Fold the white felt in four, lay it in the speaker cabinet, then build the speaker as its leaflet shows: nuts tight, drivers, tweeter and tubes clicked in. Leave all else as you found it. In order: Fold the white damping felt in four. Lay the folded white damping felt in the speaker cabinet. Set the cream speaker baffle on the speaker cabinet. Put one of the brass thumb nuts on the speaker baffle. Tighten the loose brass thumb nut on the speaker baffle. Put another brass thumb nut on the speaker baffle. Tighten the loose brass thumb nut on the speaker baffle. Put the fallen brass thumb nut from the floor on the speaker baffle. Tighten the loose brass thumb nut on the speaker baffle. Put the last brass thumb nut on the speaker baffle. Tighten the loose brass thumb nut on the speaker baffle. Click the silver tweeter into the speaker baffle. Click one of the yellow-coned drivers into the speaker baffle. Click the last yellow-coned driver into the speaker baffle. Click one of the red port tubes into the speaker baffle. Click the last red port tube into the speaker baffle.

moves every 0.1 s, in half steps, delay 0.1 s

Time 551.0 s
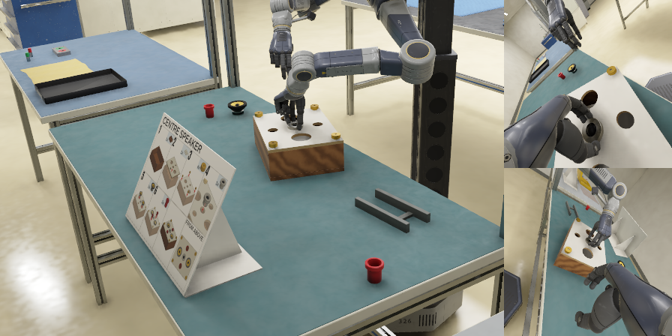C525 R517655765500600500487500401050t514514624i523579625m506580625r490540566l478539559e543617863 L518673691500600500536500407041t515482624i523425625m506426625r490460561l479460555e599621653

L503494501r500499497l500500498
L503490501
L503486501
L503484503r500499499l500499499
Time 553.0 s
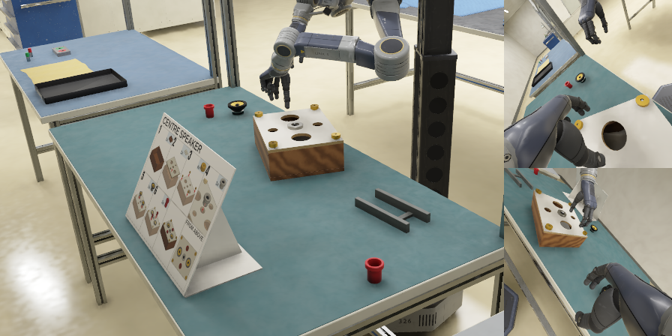C525 R526656797500600499433499426050t514514624i523579625m506580625r490540566l478539559e579624884 L507661715501600500538499407082t515502624i524404625m506405626r490460566l479461559e580617651

R521500561502526499500 L461502594501498502500e415502530
R517500549502514499500 L461504594501496502500e413502537
R510500533 L459506595e416502543
R506500515 L458506593501496502500e418500550
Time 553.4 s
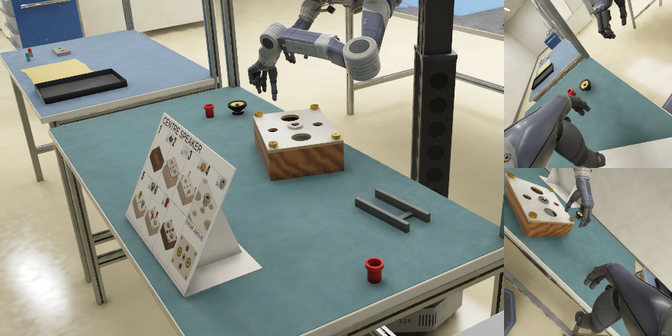C525 R531656810500600500420500440050t514514624i523579625m506580625r490540566l478539559e597622887 L498662735500600500540500408082t515502624i524404625m506405626r490460566l479461559e561617657

L458508593e423500557
L460510592501498502500e427500562
L460510592501496502500e431498567
L459512590e436496573
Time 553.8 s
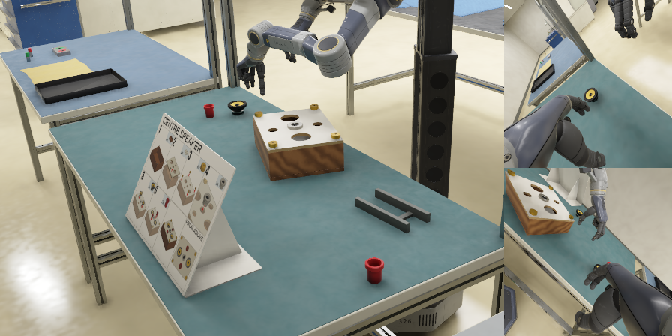C525 R531656812500600500420500440050t514514624i523579625m506580625r490540566l478539559e599621888 L488664756501600500542500409082t515502624i524404625m506405626r490460566l479461560e543617670

L459514590501496502500e442496578
L459518590e448496584
L459522590501498502500e456498587
L460528588501498502500e462498591
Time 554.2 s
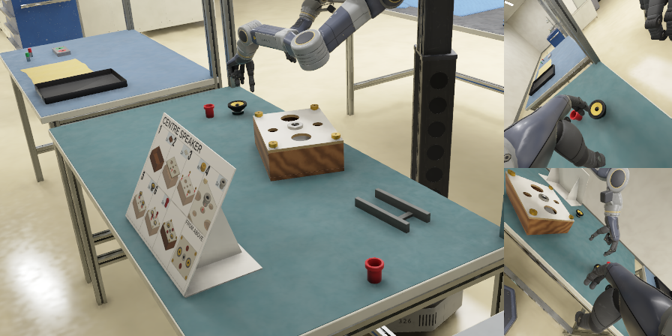C525 R531656812500600500420500440050t514514624i523579625m506580625r490540566l478539559e599621888 L479667777501600500544500410082t515502624i524404625m506405626r490460566l479461560e530616687

L465534577
L471540560501498502500
R503498497 L482542537
R503498497 L491538516
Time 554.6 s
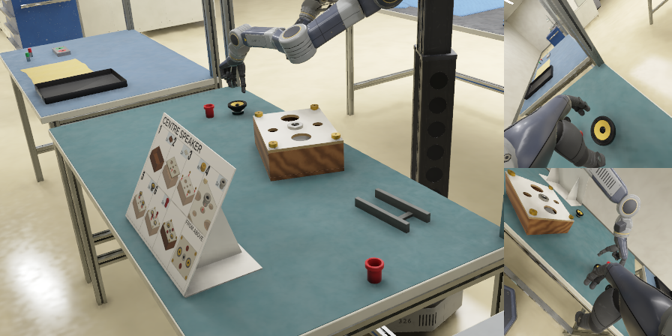C525 R531656812500600500420500440050t514514624i523579625m506580625r490540566l478539559e599621888 L471674794501600500545499411082t515502624i524404625m506405626r490460566l479461560e524616705

L496526501
L500512496
hold
hold
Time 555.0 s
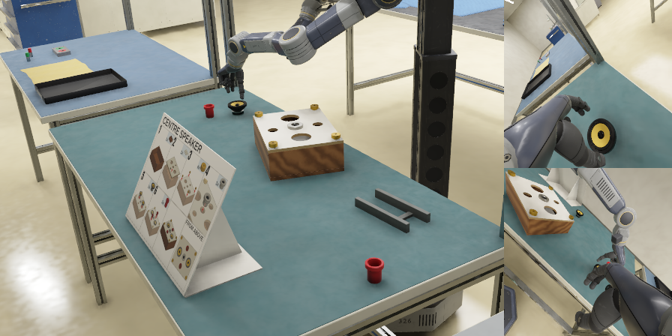C525 R531656812500600500420500439050t514514624i523579625m506580625r490540566l478539559e599621888 L470680797500600500545500411082t515502624i524404625m506405626r490460566l479461560e525618710

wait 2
L501498497
R500500496 L500498496
L502498495
hold
